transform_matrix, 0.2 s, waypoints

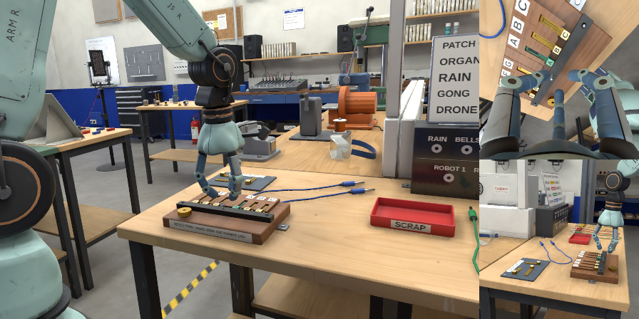R 331 -138 84, 5 -1 -100, -100 5 -6, 34, tips 0 -26 146, 21 13 147, -22 13 147. Base. Camera -289 -466 332, 88 41 -25, 41 -91 -6
matrix: -0.049 -0.997 0.055 0.331 -0.999 0.049 -0.006 -0.138 0.003 -0.055 -0.998 0.084; gripper: 0.034; thumb: 0.000 -0.026 0.146; index: 0.021 0.013 0.147; middle: -0.022 0.013 0.147
base: 0.000 0.000 0.000

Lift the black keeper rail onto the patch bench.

matrix: -0.050 -0.997 0.056 0.335 -0.999 0.049 -0.006 -0.118 0.003 -0.056 -0.998 0.068; gripper: 0.036; thumb: 0.000 -0.027 0.146; index: 0.022 0.013 0.147; middle: -0.023 0.013 0.147
base: 0.000 0.000 -0.001
